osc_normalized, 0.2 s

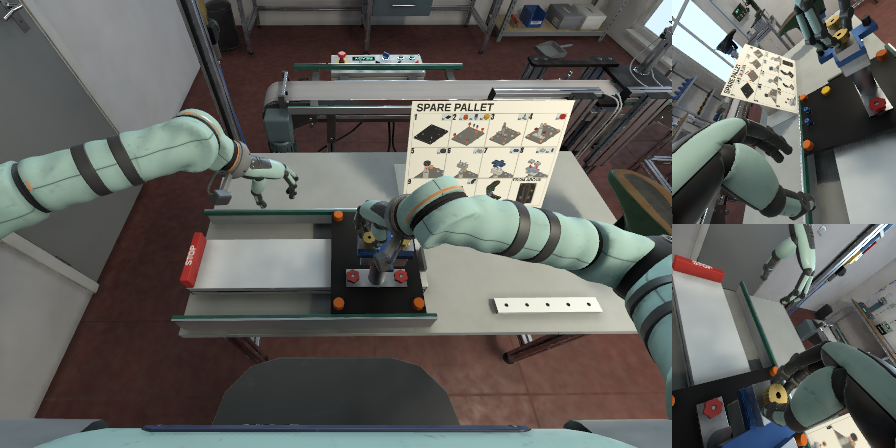R 365 -62 252, -1 0 -100, 85 52 -1, 16, tips 13 26 104, 21 54 105, 5 55 105. L 461 121 250, 0 0 -100, -50 87 0, 46, tips 13 -10 105, 20 -68 106, 5 -69 105. Base. Head 0 54. Camera 75 1 718, 57 0 -82, 0 -100 0

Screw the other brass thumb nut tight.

[-0.001, -0.001, -0.003, -0.002, -0.001, -0.662, 0.96, 0.000, 0.000, 0.000, 0.000, 0.000, 0.000, 0.000, 0.000, 0.000, 0.000, 0.000, 0.000, 0.000, 0.000, 0.000, -0.15, 0.000, 0.000, 0.000, 0.000, 0.000, 0.000, 0.000, 0.000, 0.000, 0.000, 0.000, 0.000, 0.000, 0.000]
